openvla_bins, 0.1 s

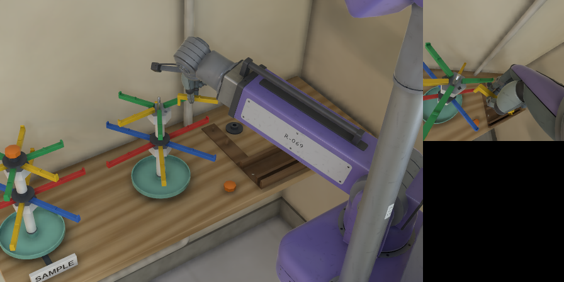R -50 -116 1597, -3 74 67, 12 -66 74, 7, tips 15 37 122, 23 59 122, 6 58 123, -8 28 64, -17 31 56. Base. Camera 1297, 3 -75 -66

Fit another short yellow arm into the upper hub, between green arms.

119 132 129 128 137 136 0 128 128 128 128 128 128 128 128 128 128 128 128 128 128 128 128 128 128
